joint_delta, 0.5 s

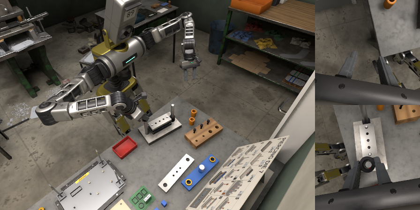R joints 114 76 -103 123 -64 67 -30, 373 -201 176, 14 51 -85, 97 -26 0, 29. L joints 117 66 -109 127 -84 74 25, 383 217 142, 21 -15 -97, -57 -82 0, 43. Torso joints 387. Base. Camera 836 -658 935, -44 53 -73, 79 61 -3

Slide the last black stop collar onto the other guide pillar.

R452507479513457452487491 L442380499423469447543519 B500500500
